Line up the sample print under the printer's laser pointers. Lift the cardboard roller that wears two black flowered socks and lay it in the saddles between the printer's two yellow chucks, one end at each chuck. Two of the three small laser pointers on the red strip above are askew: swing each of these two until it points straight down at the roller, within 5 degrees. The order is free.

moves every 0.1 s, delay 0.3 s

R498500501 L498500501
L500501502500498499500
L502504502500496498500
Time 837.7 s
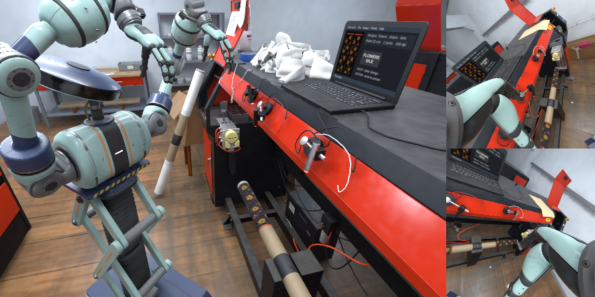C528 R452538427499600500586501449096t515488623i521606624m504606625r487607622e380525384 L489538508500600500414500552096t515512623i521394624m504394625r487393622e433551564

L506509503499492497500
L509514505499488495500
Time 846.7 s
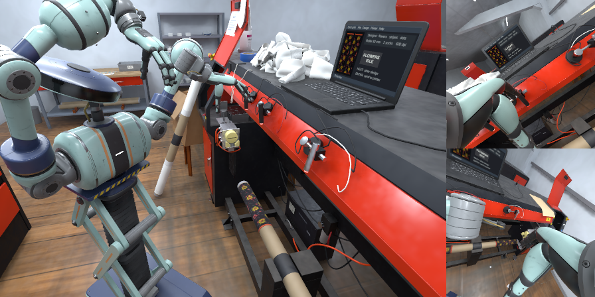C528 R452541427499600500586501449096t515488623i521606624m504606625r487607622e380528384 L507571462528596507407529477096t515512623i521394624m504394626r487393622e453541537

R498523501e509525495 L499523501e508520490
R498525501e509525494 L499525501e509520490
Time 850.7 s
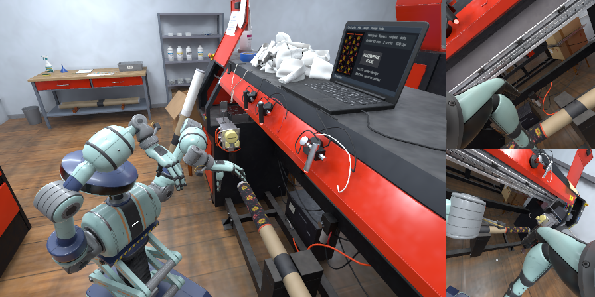C528 R452631427499600500586501449096t515488623i521606624m504606625r487607622e380617383 L506661462528596507407529477096t515512623i521394624m504394626r487393622e453630537

R499507501e507512498 L499507500e506508492
R499504500e507507496 L498503501e506503492
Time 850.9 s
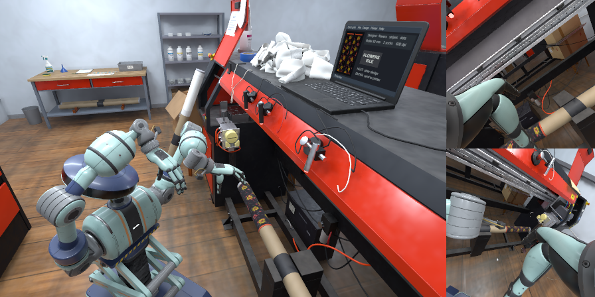C528 R452635427499600500586501449096t515488623i521606624m504606625r487607622e381622384 L506665462528596507407529477096t515512623i521394624m504394626r487393622e453634537

hold
L499501501
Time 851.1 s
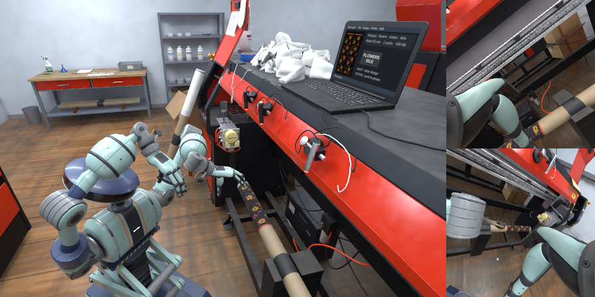C528 R452637427499600500586501449096t515488623i521606624m504606625r487607622e381624384 L506667462528596507407529477096t515512623i521394624m504394626r487393622e453636536

hold
hold
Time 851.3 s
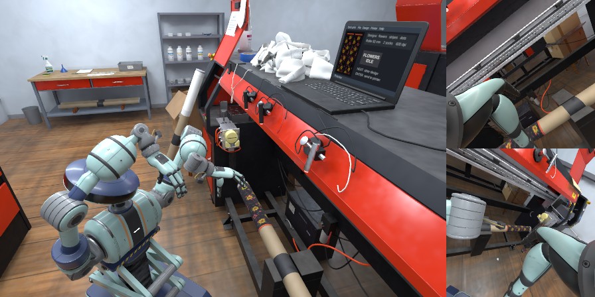C528 R452638427499600500586501449096t515488623i521606624m504606625r487607622e381624384 L506667462528596507407529477096t515512623i521394624m504394626r487393622e453636536

hold
R505506500499499499500 L502505501
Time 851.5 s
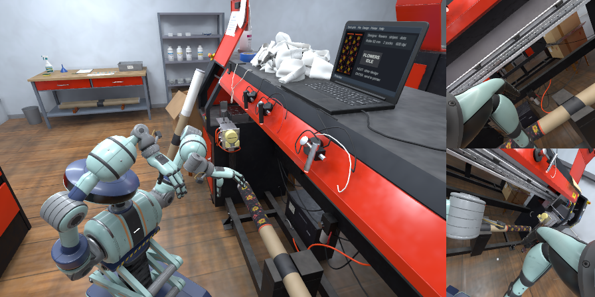C528 R452638427499600500586501449096t515488623i521606624m504606625r487607622e381624384 L506667462528596507407529477096t515512623i521394624m504394626r487393622e453636537

R513513498499497498500 L507511501
R523521495498495496500 L513520501
